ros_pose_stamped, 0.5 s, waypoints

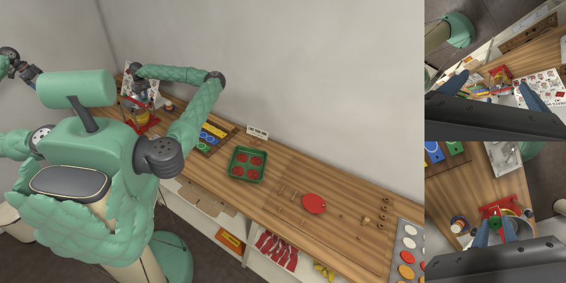R 707 151 262, 0 0 -100, -82 57 0, 27. L 519 640 423, 12 -41 -90, 96 29 0, 110. Base. Camera -454 -516 1098, 70 13 -70, 17 -99 -1
right_pose: {position: {x: 0.7070, y: 0.1512, z: 0.2617}, orientation: {x: 0.462, y: -0.887, z: -0.001, w: 0.001}}
right_gripper: {position: 0.0270}
left_pose: {position: {x: 0.5188, y: 0.6403, z: 0.4227}, orientation: {x: 0.583, y: 0.782, z: -0.131, w: 0.174}}
left_gripper: {position: 0.1100}
base: {forward: 0.0000, left: 0.0000, turn_left: 0.000}

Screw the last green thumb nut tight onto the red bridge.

right_pose: {position: {x: 0.7060, y: 0.1512, z: 0.2489}, orientation: {x: 0.462, y: -0.887, z: -0.001, w: 0.001}}
right_gripper: {position: 0.0004}
left_pose: {position: {x: 0.5188, y: 0.6401, z: 0.4228}, orientation: {x: 0.583, y: 0.783, z: -0.131, w: 0.174}}
